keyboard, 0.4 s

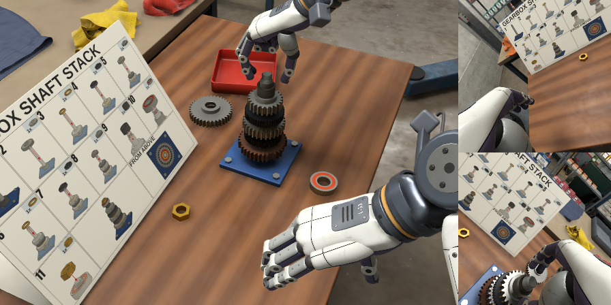R 69 494 728, 1 100 0, -96 0 29, 45, tips 15 16 125, 23 77 125, 6 77 125, -10 40 66, -21 39 60. L 112 507 335, 0 100 0, 99 0 -16, 96, tips 15 12 123, 21 -106 124, 4 -106 125, -13 -107 122, -28 -104 102. Base. Camera 1435, 0 69 73, 100 0 0

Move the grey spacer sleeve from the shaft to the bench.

R> a1 f22 w1
